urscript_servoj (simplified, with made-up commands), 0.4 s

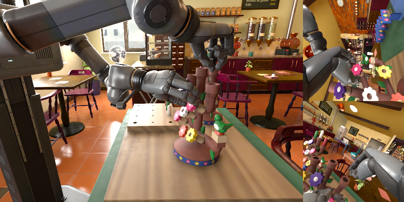R joints 71 24 -37 56 87 -44 -19, 785 39 322, 19 50 -84, 61 61 50, 0, tips 15 39 123, 24 49 124, 6 50 124, -13 41 62. L joints 38 17 -46 80 -40 -49 32, 729 27 223, 77 41 -49, -63 61 -47, 44, tips 17 -16 124, 26 -77 125, 6 -74 124, -13 -41 60. Torso joints 711. Base. Camera 825 -409 369, -41 86 -31, 91 42 -2
right: servoj([1.2306, 0.4159, -0.6372, 0.9802, 1.5151, -0.7654, -0.3393])
right: rq_move(255)
right: set_thumb([0.015, 0.039, 0.123])
right: set_index([0.024, 0.049, 0.124])
right: set_middle([0.006, 0.050, 0.124])
right: set_ring([-0.013, 0.041, 0.062])
left: servoj([0.6582, 0.2888, -0.8068, 1.3969, -0.6984, -0.8519, 0.5642])
left: rq_move(139)
left: set_thumb([0.017, -0.016, 0.124])
left: set_index([0.026, -0.077, 0.125])
left: set_middle([0.006, -0.074, 0.124])
left: set_ring([-0.013, -0.041, 0.060])
set_torso([0.711])
set_base([0.000, 0.000, 0.0000])

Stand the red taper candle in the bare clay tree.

right: servoj([1.2289, 0.4169, -0.6370, 0.9825, 1.5151, -0.7649, -0.3392])
right: set_thumb([0.016, 0.042, 0.122])
right: set_index([0.024, 0.051, 0.124])
right: set_middle([0.006, 0.049, 0.124])
right: set_ring([-0.013, 0.042, 0.062])
left: servoj([0.6567, 0.2875, -0.8076, 1.4036, -0.6976, -0.8577, 0.5597])
left: rq_move(143)
left: set_thumb([0.017, -0.017, 0.124])
left: set_index([0.026, -0.076, 0.125])
left: set_middle([0.006, -0.075, 0.124])
left: set_ring([-0.013, -0.040, 0.066])
set_base([0.000, 0.000, -0.0001])
